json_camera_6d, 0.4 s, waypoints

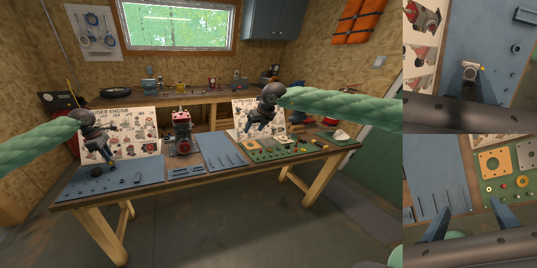R 264 -23 685, -9 64 76, 97 -12 22, 70. L -459 111 667, 16 83 53, 25 49 -84, 23. Base. Camera 517, 0 -86 -50
{"right": {"position": [0.264, -0.023, 0.685], "rotation": [-0.237, -0.756, 0.610, 0.967, -0.125, 0.221], "gripper": 0.070}, "left": {"position": [-0.459, 0.111, 0.667], "rotation": [0.954, -0.270, 0.131, 0.253, 0.486, -0.837], "gripper": 0.023}, "base": [0.000, 0.000, 0.000]}

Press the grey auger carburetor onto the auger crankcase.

{"right": {"position": [0.265, -0.023, 0.686], "rotation": [-0.237, -0.756, 0.610, 0.967, -0.125, 0.222], "gripper": 0.070}, "left": {"position": [-0.347, 0.009, 0.692], "rotation": [0.954, -0.270, 0.132, 0.254, 0.484, -0.837], "gripper": 0.012}, "base": [0.000, 0.000, 0.000]}
